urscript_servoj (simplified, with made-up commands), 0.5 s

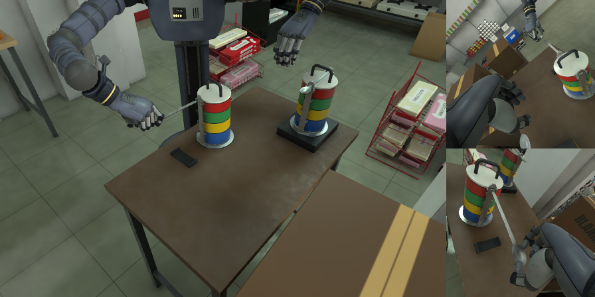R joints 72 29 -63 66 104 -79 -53, 603 -111 192, -10 7 -99, 9 99 6, 15, tips 17 26 106, 17 68 109, 6 45 63, -10 42 57, -21 39 55. L joints 112 81 -97 114 110 -61 -16, 469 296 324, 6 -7 -100, -67 74 -10, 26, tips 15 -26 124, 21 -68 126, 4 -67 125, -12 -68 122, -28 -70 109. Torso joints 695. Camera 1275 66 734, -72 4 -69, 6 100 0
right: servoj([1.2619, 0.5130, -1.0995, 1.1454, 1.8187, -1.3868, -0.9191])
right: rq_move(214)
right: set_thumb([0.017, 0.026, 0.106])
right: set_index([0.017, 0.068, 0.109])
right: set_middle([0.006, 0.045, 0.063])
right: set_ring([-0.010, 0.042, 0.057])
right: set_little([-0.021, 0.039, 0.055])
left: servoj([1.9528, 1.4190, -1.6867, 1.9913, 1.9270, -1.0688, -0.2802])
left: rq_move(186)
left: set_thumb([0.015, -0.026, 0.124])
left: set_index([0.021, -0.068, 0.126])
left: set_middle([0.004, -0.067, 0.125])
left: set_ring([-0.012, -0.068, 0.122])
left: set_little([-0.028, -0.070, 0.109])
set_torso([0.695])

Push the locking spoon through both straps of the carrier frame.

right: servoj([1.2590, 0.5115, -1.1003, 1.1842, 1.8103, -1.3741, -0.8809])
right: rq_move(253)
right: set_thumb([0.018, 0.031, 0.105])
right: set_index([0.018, 0.062, 0.107])
right: set_ring([-0.010, 0.042, 0.056])
right: set_little([-0.020, 0.039, 0.055])
left: rq_move(187)
left: set_middle([0.004, -0.066, 0.125])
